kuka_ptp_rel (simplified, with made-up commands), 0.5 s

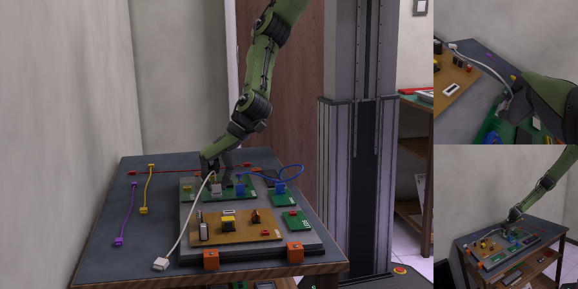R joints -9 39 55 -50 103, 266 -617 844, 6 -4 -100, -12 -99 4, 9, tips 15 30 124, 16 63 125, 6 45 63, -10 43 56. Torso joints 928. Base. Camera 1372 -864 1271, -94 22 -27, 24 97 -5

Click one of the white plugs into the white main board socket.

PTP_REL {A1 1.63, A2 -0.30, A3 -1.97, A4 -0.74, A5 0.65}
GRIP(0.0)
